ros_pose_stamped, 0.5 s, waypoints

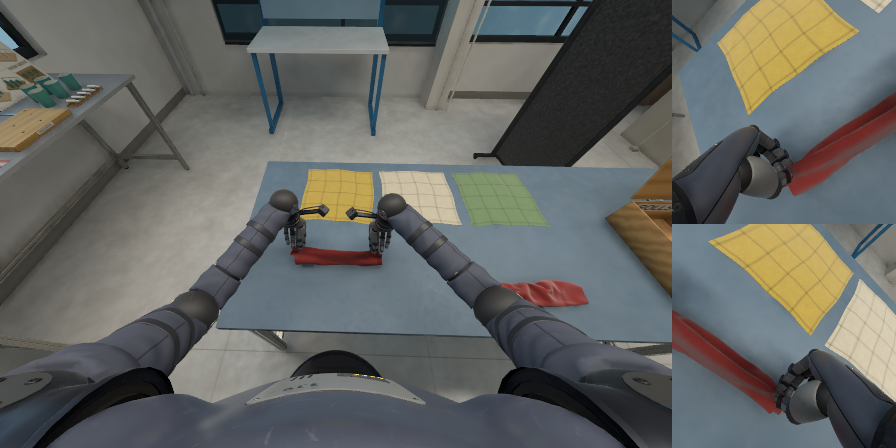R 490 -127 55, -48 1 -88, 88 -1 -48, 0, tips 16 42 123, 20 55 125, 4 55 124, -12 51 122, -28 53 110. L 503 120 55, -48 1 -88, -88 1 48, 0, tips 15 -43 122, 21 -57 125, 4 -56 125, -12 -52 122, -28 -54 109. Base. Head 0 54. Camera 123 0 716, 58 0 -81, 0 -100 0
right_pose: {position: {x: 0.4897, y: -0.1271, z: 0.0554}, orientation: {x: -0.689, y: -0.682, z: 0.171, w: 0.176}}
right_gripper: {position: 0.0000}
right_thumb: {thumb_x: 0.0157, thumb_y: 0.0420, thumb_z: 0.1225}
right_index: {index_x: 0.0205, index_y: 0.0551, index_z: 0.1249}
right_middle: {middle_x: 0.0040, middle_y: 0.0546, middle_z: 0.1243}
right_ring: {ring_x: -0.0124, ring_y: 0.0510, ring_z: 0.1218}
right_little: {little_x: -0.0279, little_y: 0.0532, little_z: 0.1095}
left_pose: {position: {x: 0.5030, y: 0.1197, z: 0.0548}, orientation: {x: 0.679, y: -0.691, z: -0.177, w: 0.173}}
left_gripper: {position: 0.0000}
left_thumb: {thumb_x: 0.0154, thumb_y: -0.0434, thumb_z: 0.1224}
left_index: {index_x: 0.0207, index_y: -0.0568, index_z: 0.1248}
left_middle: {middle_x: 0.0042, middle_y: -0.0556, middle_z: 0.1245}
left_ring: {ring_x: -0.0122, ring_y: -0.0519, ring_z: 0.1218}
left_little: {little_x: -0.0279, little_y: -0.0537, little_z: 0.1093}
base: {forward: 0.0000, left: 0.0000, turn_left: 0.000}
head: {pan: 0.000, tilt: 0.948}

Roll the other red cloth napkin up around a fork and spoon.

right_pose: {position: {x: 0.5138, y: -0.1277, z: 0.0391}, orientation: {x: -0.698, y: -0.690, z: 0.133, w: 0.137}}
right_thumb: {thumb_x: 0.0162, thumb_y: 0.0471, thumb_z: 0.1206}
right_index: {index_x: 0.0206, index_y: 0.0506, index_z: 0.1234}
right_middle: {middle_x: 0.0041, middle_y: 0.0545, middle_z: 0.1246}
right_ring: {ring_x: -0.0125, ring_y: 0.0509, ring_z: 0.1218}
right_little: {little_x: -0.0278, little_y: 0.0532, little_z: 0.1095}
left_pose: {position: {x: 0.5274, y: 0.1197, z: 0.0397}, orientation: {x: 0.688, y: -0.701, z: -0.135, w: 0.135}}
left_thumb: {thumb_x: 0.0159, thumb_y: -0.0484, thumb_z: 0.1206}
left_index: {index_x: 0.0207, index_y: -0.0522, index_z: 0.1232}
left_middle: {middle_x: 0.0043, middle_y: -0.0545, middle_z: 0.1243}
left_ring: {ring_x: -0.0122, ring_y: -0.0518, ring_z: 0.1218}
left_little: {little_x: -0.0278, little_y: -0.0537, little_z: 0.1093}
head: {pan: -0.002, tilt: 0.948}
